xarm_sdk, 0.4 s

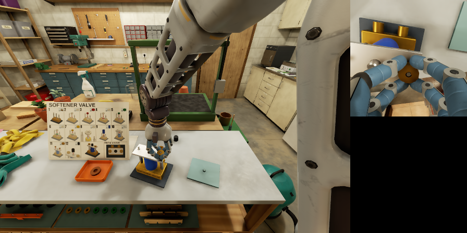R 644 249 151, 1 0 -100, -14 -99 0, 3, tips 19 -10 146, 18 9 146, -18 9 146, -18 -8 147. Camera 288 190 551, 84 0 -54, 0 -100 0
arm.set_servo_cartesian([643.8, 249.4, 151.1, -179.8, -0.4, -8.1])
arm.set_gripper_position(21)
arm.move_thumb(18.5, -9.8, 146.3)
arm.move_index(18.4, 9.4, 145.9)
arm.move_middle(-18.4, 8.6, 146.3)
arm.move_ring(-18.4, -7.6, 146.6)

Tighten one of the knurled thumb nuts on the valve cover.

arm.set_servo_cartesian([643.9, 249.2, 150.9, -179.7, -0.2, -43.7])
arm.set_gripper_position(23)
arm.move_thumb(17.9, -9.1, 146.2)
arm.move_index(18.4, 9.5, 146.0)
arm.move_middle(-17.4, 8.4, 146.2)
arm.move_ring(-18.4, -6.3, 146.0)
